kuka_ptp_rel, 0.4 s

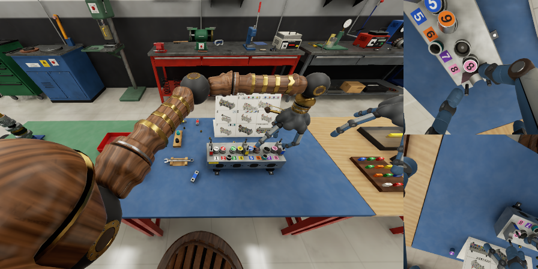R joints 68 101 -79 98 103 -98 -58, 652 -456 302, 0 0 -100, 0 100 0, 195, tips 0 -110 179, 146 0 157, 0 109 179, -146 0 157. L joints 1 94 -88 78 93 -92 -65, 667 -185 189, 0 0 -100, 79 61 0, 41, tips 0 30 179, 129 0 170, 0 -31 179, -129 0 171. Torso joints 265. Base. Head 20 46. Camera 113 24 690, 65 24 -72, 35 -94 0

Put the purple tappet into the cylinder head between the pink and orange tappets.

R: PTP_REL {A1 -0.03, A2 -0.10, A3 -0.12, A4 0.01, A5 -0.11, A6 0.08, A7 0.01}
L: PTP_REL {A1 -0.21, A2 1.38, A3 1.59, A4 -0.57, A5 1.00, A6 -1.89, A7 -0.16}
L: GRIP(42.9)
L: SET_index({index_x 11.2, index_y 0.0, index_z -9.3})
L: SET_ring({ring_x -11.3, ring_y 0.0, ring_z -9.1})
SET_torso({t1 1.4})
